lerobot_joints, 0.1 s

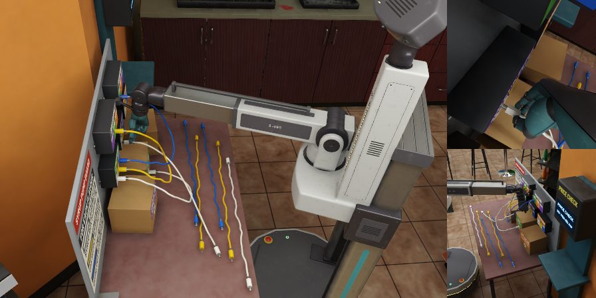R joints -2 90 249 2 -79 78, 826 73 980, 0 61 -79, 30 -75 -59, 10, tips 15 35 122, 23 61 122, 7 58 123, -8 29 64, -17 31 56. Torso joints 707. Base. Camera 155 1208 2095, 17 -73 -66, -96 -29 6
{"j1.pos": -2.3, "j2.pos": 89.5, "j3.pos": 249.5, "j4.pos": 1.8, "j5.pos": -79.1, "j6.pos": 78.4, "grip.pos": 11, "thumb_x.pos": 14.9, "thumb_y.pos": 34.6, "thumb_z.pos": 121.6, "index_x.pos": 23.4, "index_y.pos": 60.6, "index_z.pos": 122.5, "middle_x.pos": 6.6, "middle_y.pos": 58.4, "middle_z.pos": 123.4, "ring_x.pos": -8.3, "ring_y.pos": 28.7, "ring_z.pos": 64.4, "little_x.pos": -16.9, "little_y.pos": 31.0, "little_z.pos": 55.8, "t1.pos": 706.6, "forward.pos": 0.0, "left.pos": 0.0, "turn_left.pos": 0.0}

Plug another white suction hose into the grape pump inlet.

{"j1.pos": -2.5, "j2.pos": 89.4, "j3.pos": 249.2, "j4.pos": 1.8, "j5.pos": -78.1, "j6.pos": 79.2, "grip.pos": 0, "thumb_x.pos": 19.4, "thumb_y.pos": 64.6, "thumb_z.pos": 106.1, "index_x.pos": 20.9, "index_y.pos": 45.1, "index_z.pos": 117.5, "middle_x.pos": 5.1, "middle_y.pos": 40.9, "middle_z.pos": 114.4, "ring_x.pos": -8.5, "ring_y.pos": 28.9, "ring_z.pos": 62.6, "little_x.pos": -16.2, "little_y.pos": 31.0, "little_z.pos": 57.5, "t1.pos": 706.6, "forward.pos": 0.1, "left.pos": 0.1, "turn_left.pos": 0.0}
